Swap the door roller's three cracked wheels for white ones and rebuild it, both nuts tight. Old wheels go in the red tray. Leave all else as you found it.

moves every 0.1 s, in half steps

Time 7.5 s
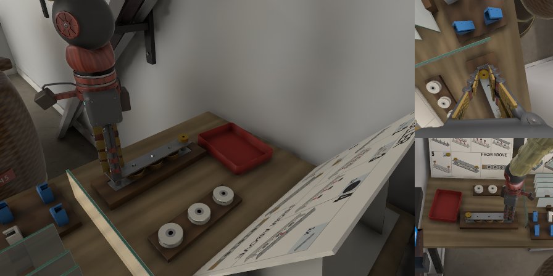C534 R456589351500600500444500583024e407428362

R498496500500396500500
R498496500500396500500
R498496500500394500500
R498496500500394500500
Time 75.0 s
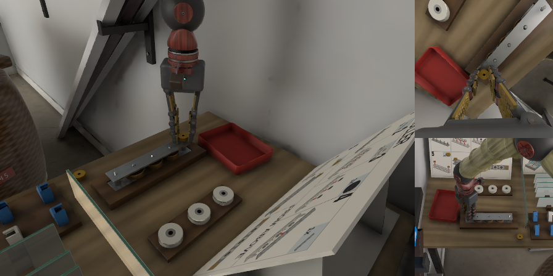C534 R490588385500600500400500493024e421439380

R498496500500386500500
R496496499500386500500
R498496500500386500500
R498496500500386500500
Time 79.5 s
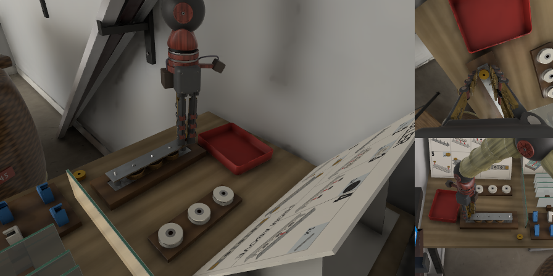C534 R490588385500600500532500405033e421439380

hold
hold
R498496500500500500481
hold
hold
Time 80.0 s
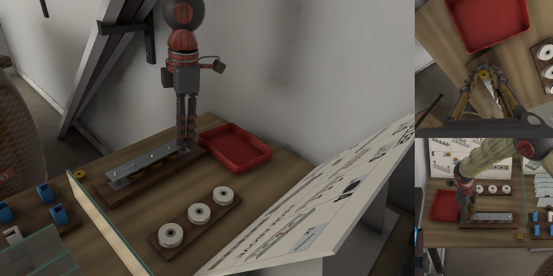C534 R490588385500600500530501405032e421439380

hold
hold
hold
hold
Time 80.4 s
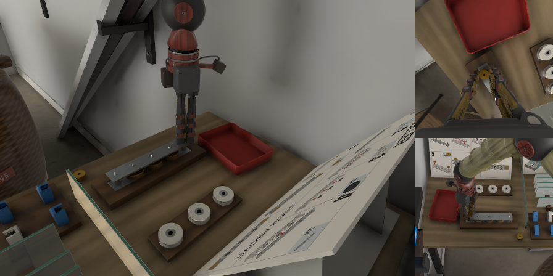C534 R490588385500600500530500405024e421439380

hold
R498496500500476500500
R498496500500432498500
R498496500500402498500
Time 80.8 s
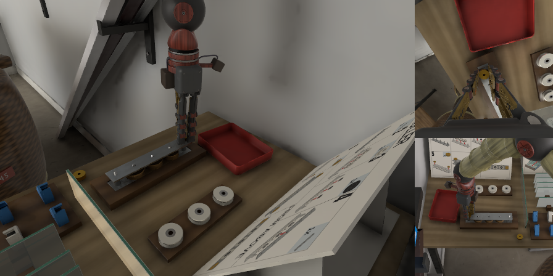C534 R490588385500600500550500414024e421439380

R498496500500392500500
R498496500500390500500
R498496500500390500500
R498496500500390500500
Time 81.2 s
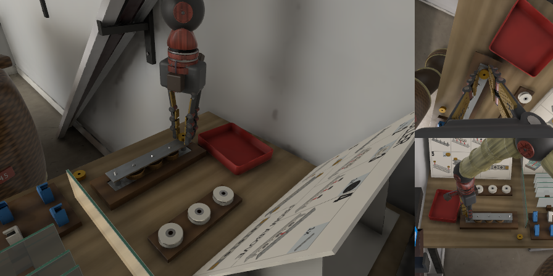C534 R490588385500600500597500475024e421439380

R498496500502390500500
R500496500502390500500
R500496500502390500500
R500496500502390500500
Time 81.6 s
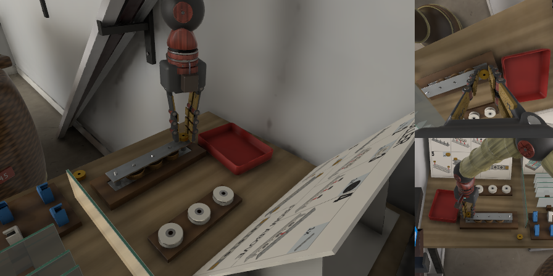C534 R489588385500600500585500553024e421439380

R500496500500390500500
R500496500500390500500
R500496502502390500500
R500496502502390500500
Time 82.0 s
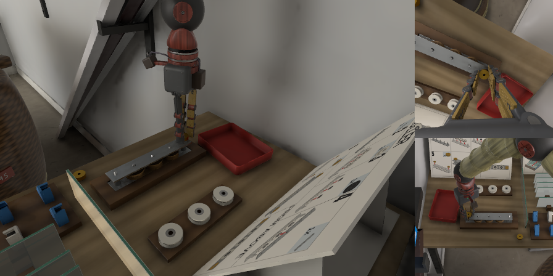C534 R490588385500600500521500598024e421439380

R500496502502390500500
R498496501500390498500
R498496501500390498500
R498496501502414500500
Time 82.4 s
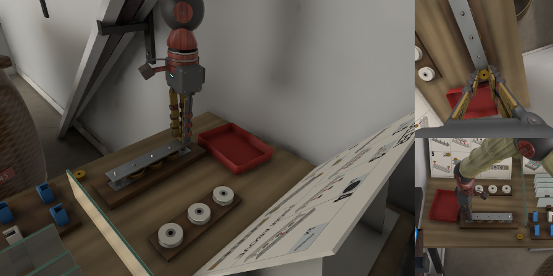C534 R490588385500600500444501583024e421439380

R498496501502458500500
hold
hold
R498482501
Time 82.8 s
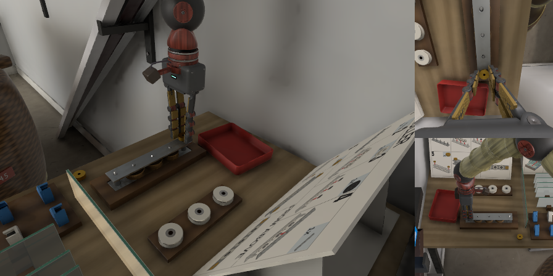C534 R490588385500600500429500571024e421439380

R498470501
R498472500500500500500
hold
hold
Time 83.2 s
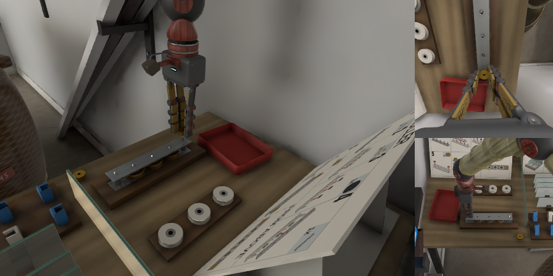C534 R490584385500600500429500570024e419437380

hold
R490496524
R479496552
R471498577
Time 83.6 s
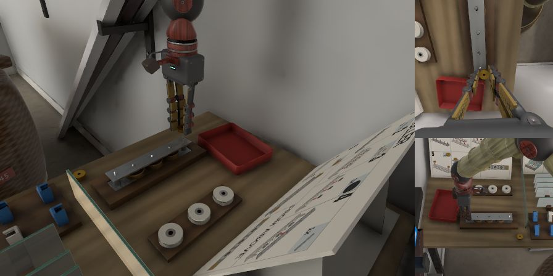C534 R488584390500600500429500571024e418437383

R470502587
R472526580
R477550562
R486562534
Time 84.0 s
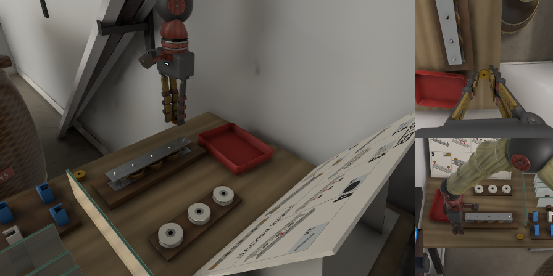C534 R483590407500600499429501571024e419439392

R495554511
R496538499
R495522497
R496508499
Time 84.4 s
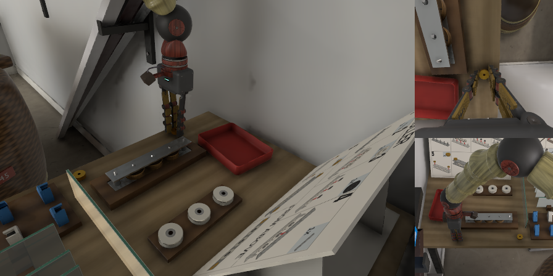C534 R482599408500600500429500571024e423445394

hold
hold
hold
R499496498500500500512
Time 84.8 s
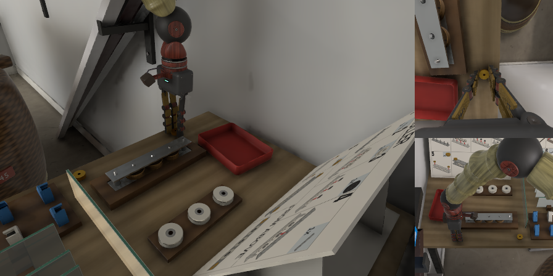C534 R482600409500600500429500571024e423445394

hold
hold
hold
hold
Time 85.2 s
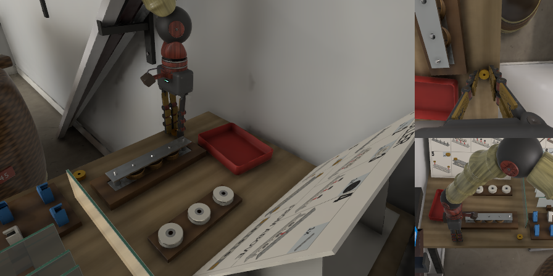C534 R482600408500600500429500571029e423445394

hold
hold
hold
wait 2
R496478499
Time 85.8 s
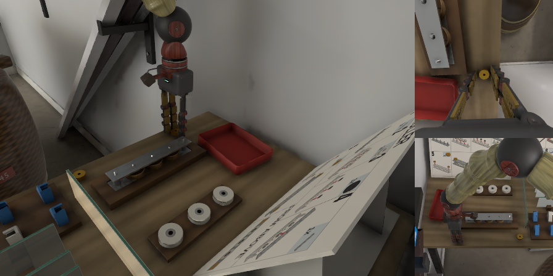C534 R482600408500600500429500571036e423445394

R496456499
R498436500
R495432495500500500512
R492442473
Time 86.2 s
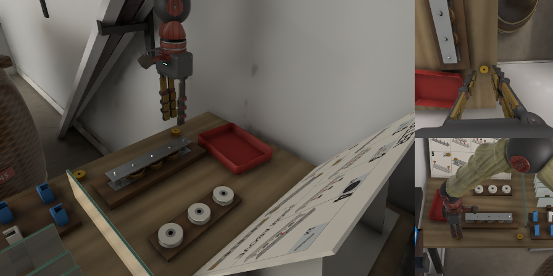C534 R482587408500600500429500571036e417438392

R486464447
R482484423
R479492410
R475496407
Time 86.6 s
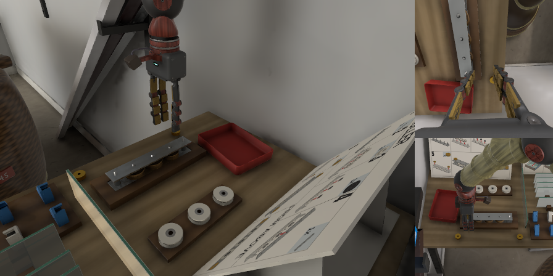C534 R479584391500600500429500571048e413434384

R475496407
R475498409
R476498414
R482498432
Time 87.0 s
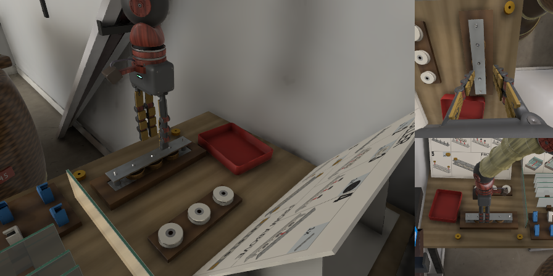C534 R474585373500600501429500571048e411432375

R487496452
R492496475
hold
hold
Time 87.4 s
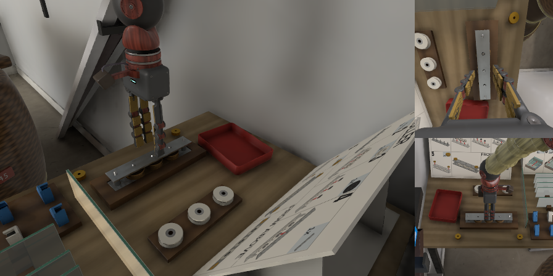C534 R473585368500600500429500571048e410431372

R498496501500500500500
hold
hold
R498510500
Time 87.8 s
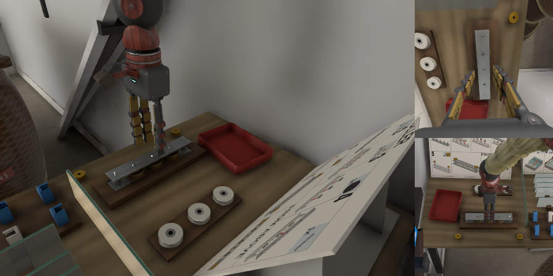C534 R473585368500600500429500571048e410431372

R500522500
R498526500
R498518500
R496510499
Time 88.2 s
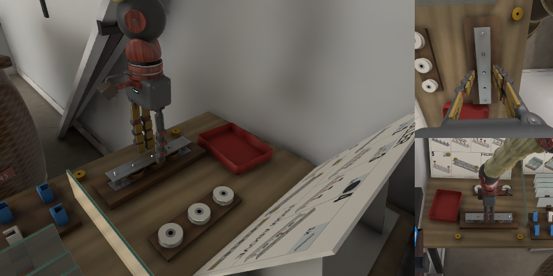C534 R473590368500600500429500571048e413434372

R496502499
hold
R498498500
R498498500500500500477
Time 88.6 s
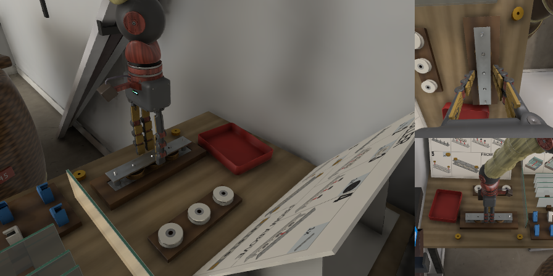C534 R473590368500600500429500571048e414435371

hold
hold
hold
hold
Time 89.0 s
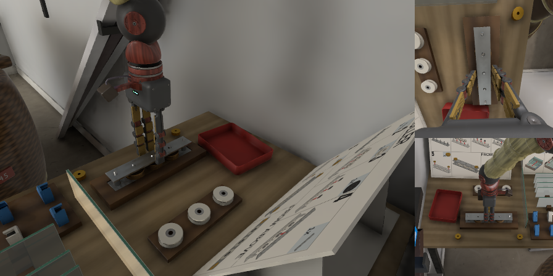C534 R473590368500600500429500571038e414435372

hold
hold
hold
hold
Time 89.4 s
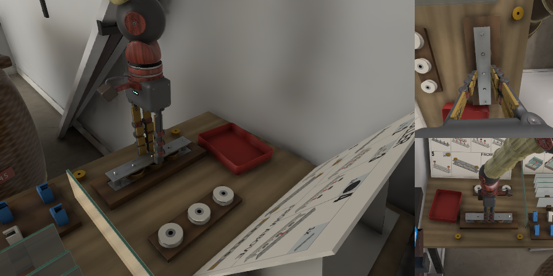C534 R473590368500600500429500571035e414435372

hold
hold
hold
R498470500
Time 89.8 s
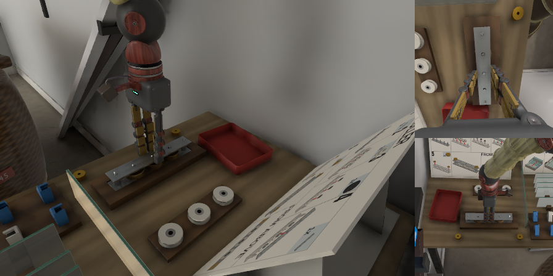C534 R473590368500600500429500571035e414435372

R493446502
R476448521
R453470542
R438492559
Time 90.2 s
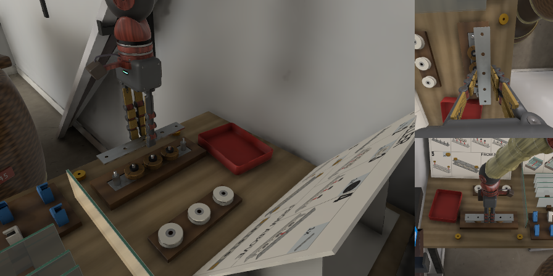C534 R467582374500600500429500571035e406428374

R435508562
R447540549
R466566531
R483570512
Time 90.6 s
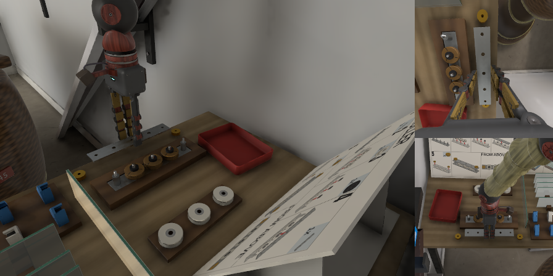C534 R457592384499600500429500571035e406430380

R493556502
R496536499
R494522499
hold
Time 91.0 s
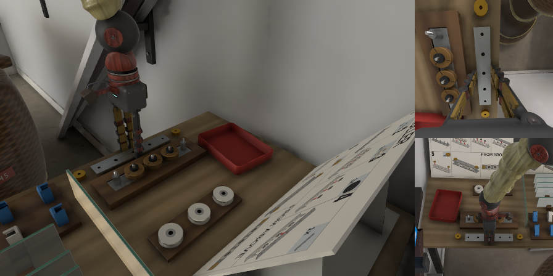C534 R457600384500600500429500571035e412436380

R496500499
hold
hold
R498498500500500500510
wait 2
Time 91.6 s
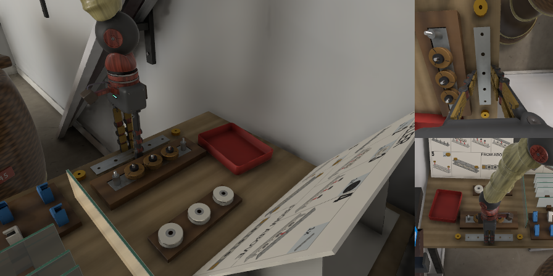C534 R457600384500600500429500571035e412437380

hold
hold
hold
hold
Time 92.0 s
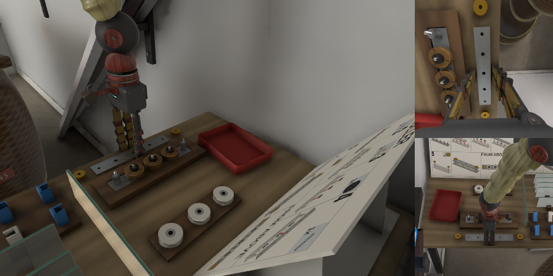C534 R457600384500600500429500571045e412437380

hold
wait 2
R498478500
R499456498
R499434498
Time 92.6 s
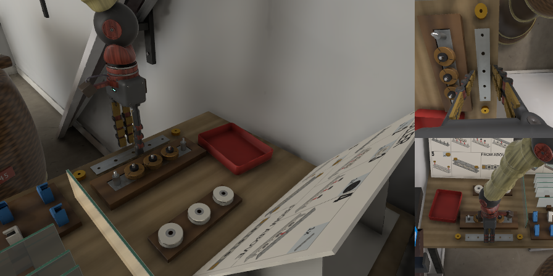C534 R457595384500600500429500571045e410434380

R501430496500500500486
R517444480
R539466458
R557486442
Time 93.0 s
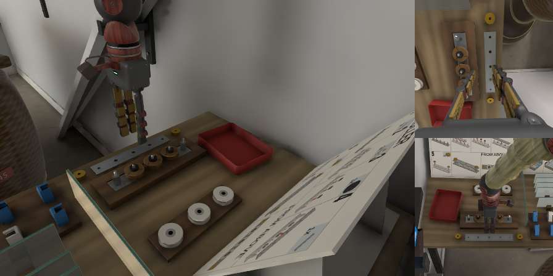C534 R463585378500600500429499571042e405428377

R561498437
R550500448
R532498462
R513496481
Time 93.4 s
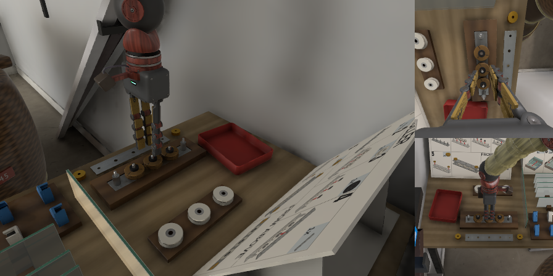C534 R473586368499600501429499571031e411432372

hold
hold
hold
R500510500
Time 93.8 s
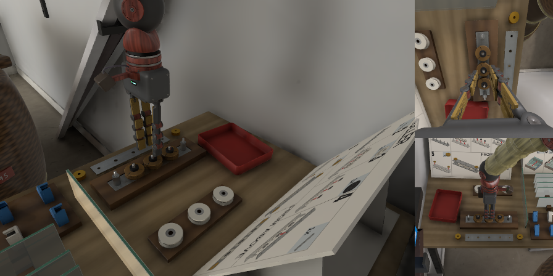C534 R473586368500600500429500571031e411432372

R500522500
R498526500
R498522500
R496512499
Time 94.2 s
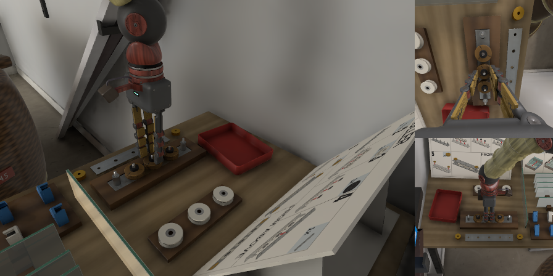C534 R473591368499600500429500571031e414435371

R496504499
hold
hold
R498496500500500498481
hold
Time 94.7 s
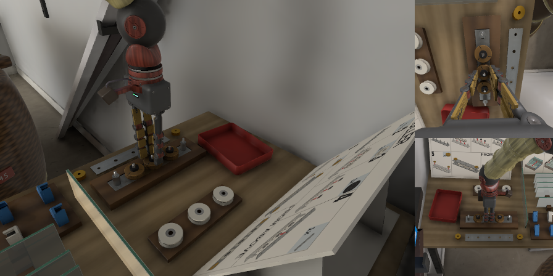C534 R473592368500600500429500571031e414436371

hold
hold
hold
R498498500
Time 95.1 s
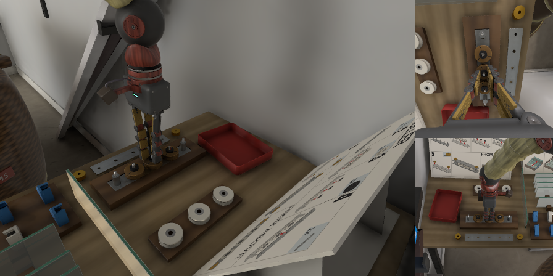C534 R473592368500600500429500571018e414435371

hold
hold
R498498500500500500493
R498498500500500500504
hold
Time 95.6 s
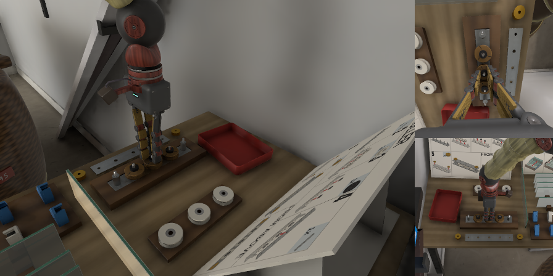C534 R473592368500600500429500571017e414436371

hold
hold
hold
hold
hold
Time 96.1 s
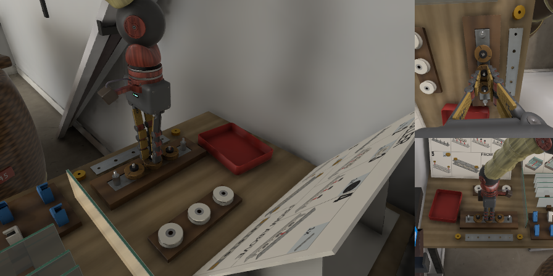C534 R473592368500600500429500571017e414436371

R496470499
R493446502
R476448521
R455472540
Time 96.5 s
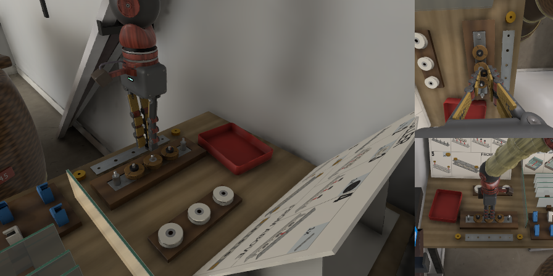C534 R470584371501600500429500571017e409430373

R442492554
R438506559
R446532551
R460554536
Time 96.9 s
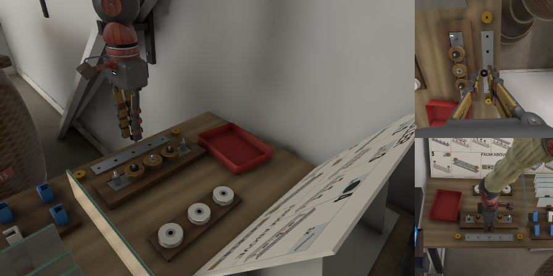C534 R459588383500600499429501571017e404428379

R477560517
R493550504
R496532499
R496520499
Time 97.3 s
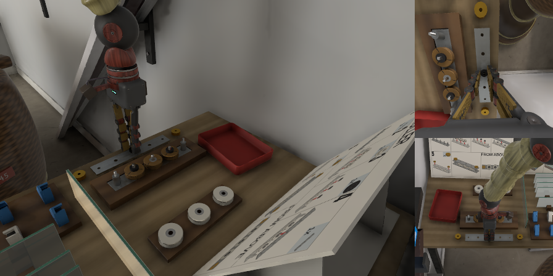C534 R457598384500600500429500571017e411435380

R498506500
hold
hold
R498498500500500500511
hold
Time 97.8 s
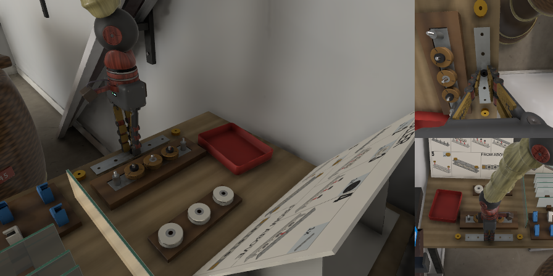C534 R457599384500600500429500571017e411436380

hold
hold
hold
hold
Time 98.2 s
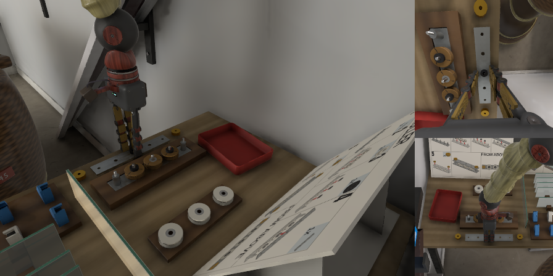C534 R457599384500600500429500571028e411436380

hold
hold
R496478499
R496460499
R499442498
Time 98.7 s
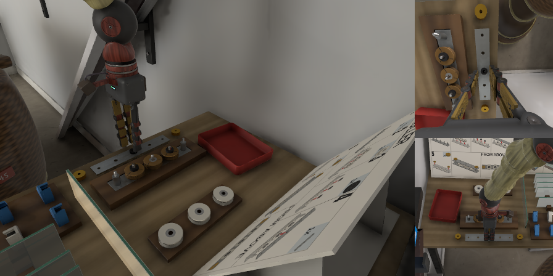C534 R457594384500600500429500571028e409433380

R499438494500500500503
R508448467
R516468436
R524486411
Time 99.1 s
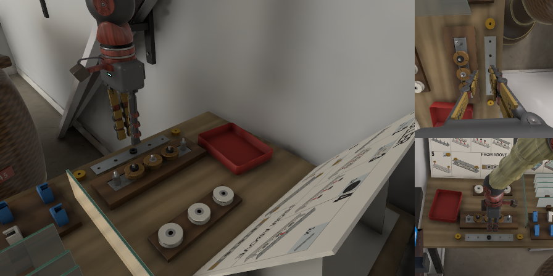C534 R460585375500600500429500571031e403428376

R526496403
R520500418
R514498442
R505498470498500500500
